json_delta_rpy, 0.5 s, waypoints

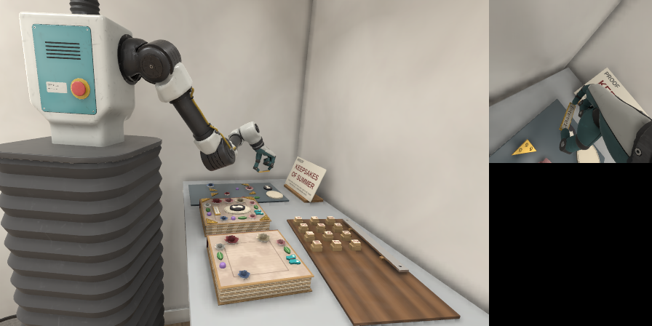R 507 -500 83, 0 0 -100, 60 -80 0, 36, tips 15 12 112, 15 81 113, 6 45 64, -10 42 57, -22 41 51. Base. Camera -704 -465 398, 97 5 -23, 6 -100 5

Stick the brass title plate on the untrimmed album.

{"arm": {"position": {"x": -29.4, "y": 27.2, "z": 10.2}, "rotation": {"roll": 0.1, "pitch": -0.4, "yaw": 29.4}, "grip": 0.22, "thumb": {"thumb_x": 0.9, "thumb_y": 17.2, "thumb_z": -3.3}, "index": {"index_x": 2.2, "index_y": -16.7, "index_z": -4.2}, "middle": {"middle_x": 0.0, "middle_y": 0.0, "middle_z": -1.0}, "ring": {"ring_x": -0.1, "ring_y": 0.1, "ring_z": -0.2}, "little": {"little_x": 0.3, "little_y": -0.1, "little_z": 0.0}}, "base": {"forward": -0.2, "left": 0.0, "turn_left": 0.0}}
